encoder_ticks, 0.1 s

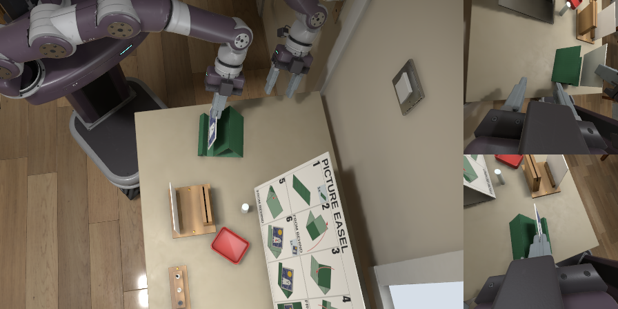R joints -54 68 -8 60 148 -80 -75, 445 144 130, 26 -52 -81, -67 -70 24, 1. L joints 33 53 -6 91 -137 -58 81, 508 323 123, 22 -55 -80, -64 -70 31, 56. Torso joints 667. Base. Camera 800 -161 1140, -22 24 -95, 67 74 3
1435,2818,1959,2735,3737,1143,1193,1,2420,2655,1985,3083,494,1388,2969,56,667,0,0,2048

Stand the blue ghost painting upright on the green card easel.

1435,2849,1967,2714,3734,1161,1202,0,2420,2655,1985,3084,494,1388,2969,56,667,0,0,2048
